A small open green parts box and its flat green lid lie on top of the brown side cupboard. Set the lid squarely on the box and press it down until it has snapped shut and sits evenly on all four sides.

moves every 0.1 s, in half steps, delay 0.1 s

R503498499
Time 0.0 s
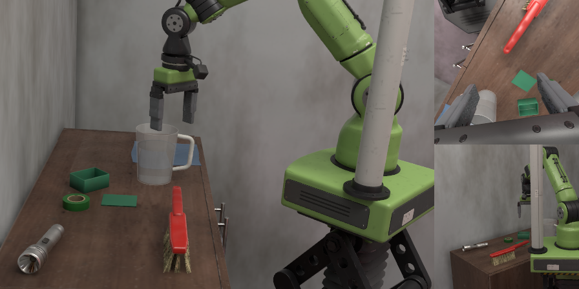C518 R485598587500600500436500423094e540504580

R493506497506508501500
R478520494514520502500
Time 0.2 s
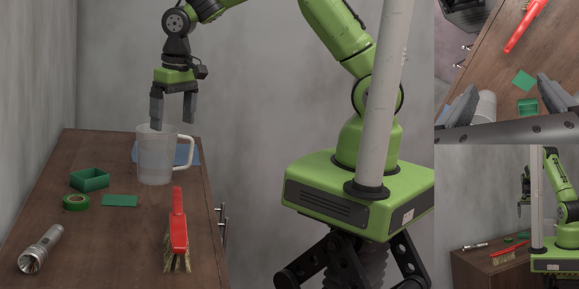C518 R485598587500600500436500423094e540504580

R459538490520530505500
R444554487525536507500
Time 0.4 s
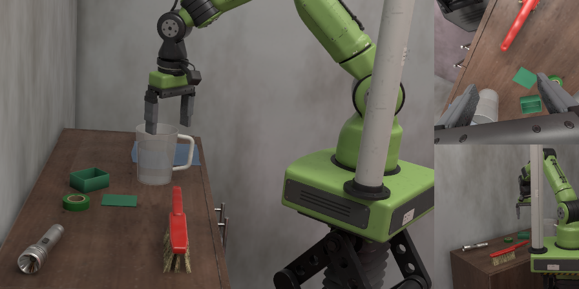C518 R481601586500600506429504430094e537506577

R439562489529540509500
R438564491532542513500
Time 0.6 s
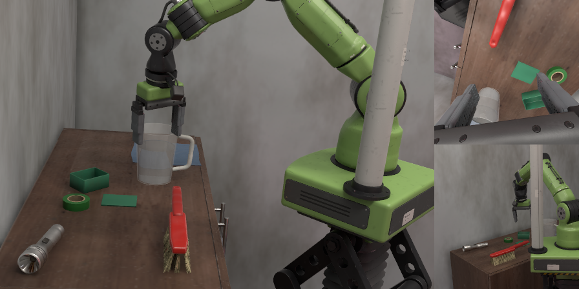C518 R477605585499599513422507437094e531511573

R441566494532542517500
R443568500531542519500
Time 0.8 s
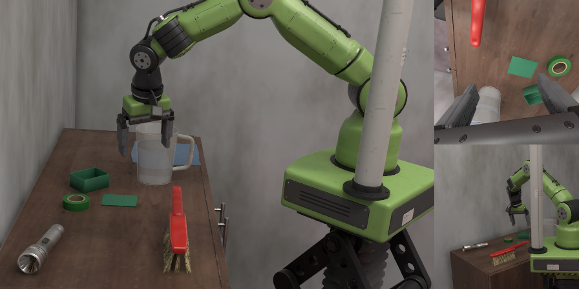C518 R468614584498596527412511454094e525520567

R450572508530540521500
R456576515528538520500
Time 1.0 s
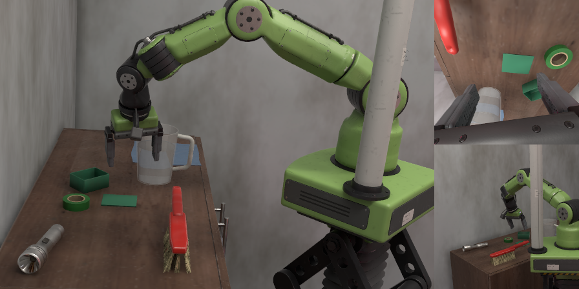C518 R462621584497593537405509469094e519530561

R469570523525530518500
R483558527519522516500
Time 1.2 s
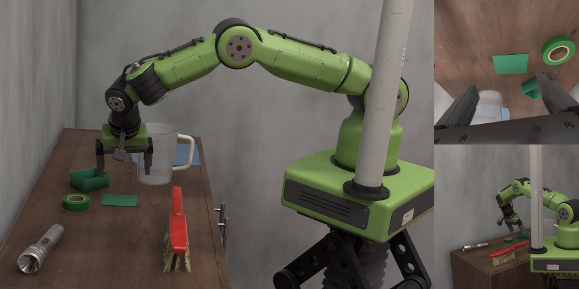C518 R458629586497589546402505483094e515543555

R493534523512514512500
R500514513
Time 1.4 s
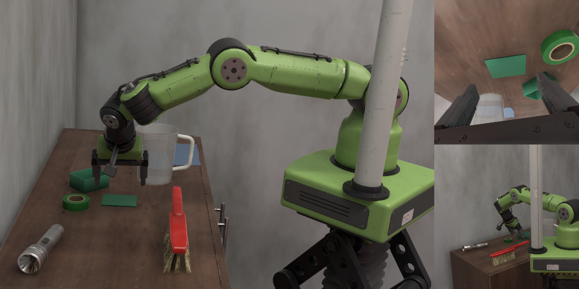C518 R456635588496585552401502490094e514553553

hold
hold
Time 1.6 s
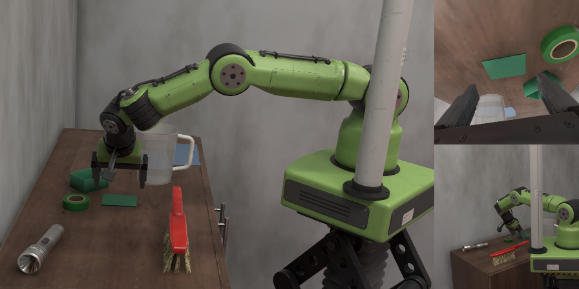C518 R456636589496585553400500491094e513556553

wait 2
R504496502
R505494503
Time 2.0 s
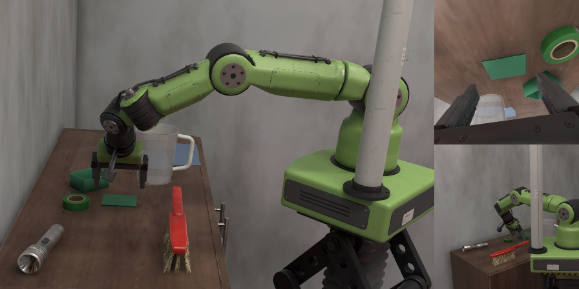C518 R456636589495585553400500491094e513555553

hold
hold
